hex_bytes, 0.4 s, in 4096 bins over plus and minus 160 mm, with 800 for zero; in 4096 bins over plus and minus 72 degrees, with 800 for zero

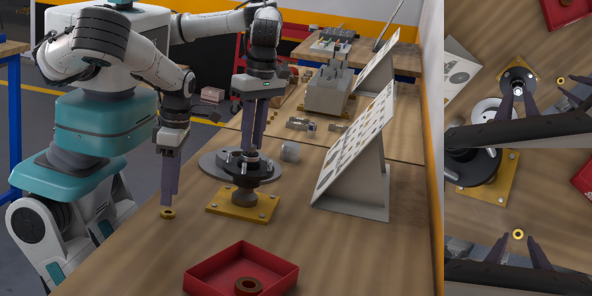R -60 571 1216, 0 100 0, -14 0 -99, 52. L 117 464 1305, 0 100 0, -79 0 -62, 23. Base. Camera 625, 4 35 94, 99 -10 0

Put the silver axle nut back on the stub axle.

80080080080080080098D8068028027FF801D8FE5F800800800
